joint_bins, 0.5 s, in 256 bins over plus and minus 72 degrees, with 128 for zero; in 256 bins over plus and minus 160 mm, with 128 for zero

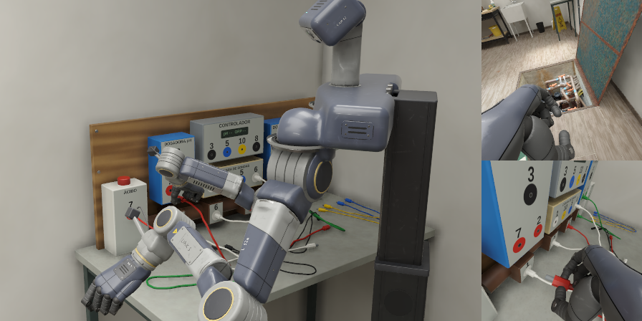R joints 9 40 -25 75 -35 -115 118, 552 -315 174, 35 -24 -91, -42 -90 7, 2, tips 18 35 106, 18 58 107, 6 45 63, -10 44 55, -22 42 50. L joints 69 48 -101 113 3 -89 115, 486 272 141, 39 -16 -91, -43 -90 -2, 12, tips 17 -27 106, 17 -66 108, 7 -43 74, -10 -40 66, -21 -39 60. Torso joints 645. Base. Camera -121 1257 769, 28 -92 -26, -95 -30 1

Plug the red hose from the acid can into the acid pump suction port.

128 142 141 100 125 138 133 0 129 130 127 129 126 126 128 128 128 128 128 128 128 128 128 128 128 128 128 128 128 128 34 128 128 128 128 128 128 128 128 128 128 128 128 128 128 128 127 128 128 128
